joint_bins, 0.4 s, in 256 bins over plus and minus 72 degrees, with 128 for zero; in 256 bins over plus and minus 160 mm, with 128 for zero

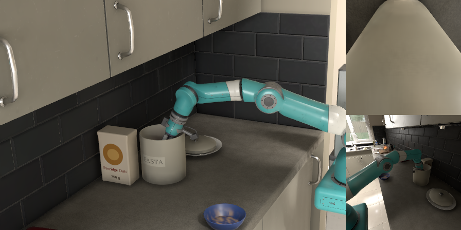R joints 74 61 36 -18 67 -108, 237 -614 98, 12 -42 -90, 96 28 0, 67, tips 0 -43 122, 10 38 123, -10 38 123. Torso joints 587. Camera 1725 308 846, -81 -48 -33, -49 87 -4

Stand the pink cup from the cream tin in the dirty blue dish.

128 111 147 132 116 132 124 128 128 128 128 128 128 128 128 128 128
